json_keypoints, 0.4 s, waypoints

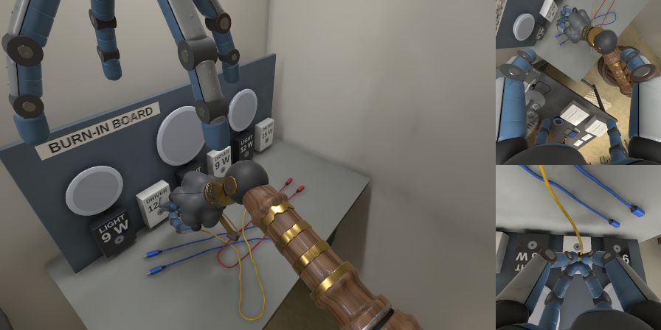R 820 192 105, 72 19 -67, 28 81 52, 3, tips 0 -14 177, 15 5 177, 1 9 174, -9 -2 174. L 618 279 501, 0 0 -100, 0 -100 0, 195, tips 0 110 179, 110 0 179, 0 -110 179, -110 0 179. Camera 347 397 616, 57 -55 -60, -68 -73 2
{"right": {"points": [733.5, 169.3, 185.2, 816.6, 182.1, 98.7, 823.1, 200.9, 110.9], "thumb": [0.0, -14.3, 177.2], "index": [15.1, 5.4, 176.9], "middle": [0.7, 8.6, 173.9], "ring": [-8.8, -2.1, 174.0]}, "left": {"points": [618.7, 279.7, 620.7, 618.6, 171.8, 500.9, 618.3, 387.2, 500.5], "thumb": [0.0, 109.8, 178.8], "index": [109.8, 0.0, 178.8], "middle": [0.0, -109.9, 178.8], "ring": [-109.8, 0.0, 178.8]}}

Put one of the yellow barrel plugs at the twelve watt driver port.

{"right": {"points": [736.7, 170.5, 181.0, 820.2, 185.1, 95.4, 825.7, 201.2, 105.9], "thumb": [0.0, -3.3, 170.1], "index": [-3.0, 0.0, 165.9], "middle": [-0.3, -3.8, 166.1], "ring": [3.8, 0.2, 166.1]}, "left": {"points": [618.8, 279.6, 620.8, 618.8, 171.7, 500.9, 618.5, 387.1, 500.7]}}
